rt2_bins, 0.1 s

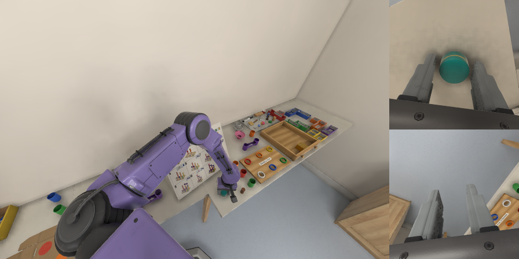R 417 -339 437, 0 1 -100, -18 98 1, 33. L 467 90 21, 0 0 -100, -53 85 0, 47. Base. Head 35 42. Camera 119 48 774, 61 43 -67, 57 -82 0

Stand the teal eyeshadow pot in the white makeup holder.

0 128 128 128 128 128 128 166 128 128 128 128 128 128 255 128 128 128 128 128
